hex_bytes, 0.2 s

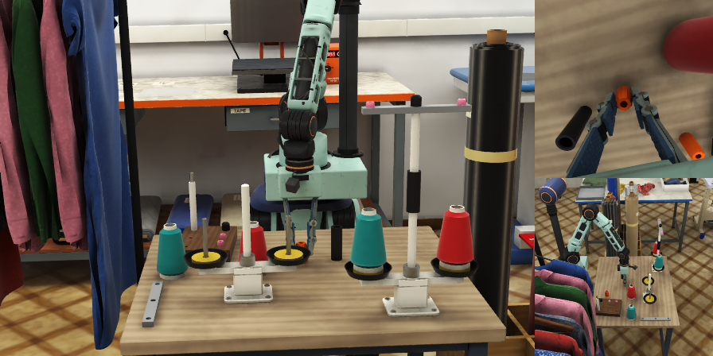R 64 612 1675, 1 100 0, -100 1 -3, 26. Base. Camera 656, -1 26 97, 100 2 0

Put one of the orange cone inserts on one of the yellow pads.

8B18146E9800800800DF4800800800
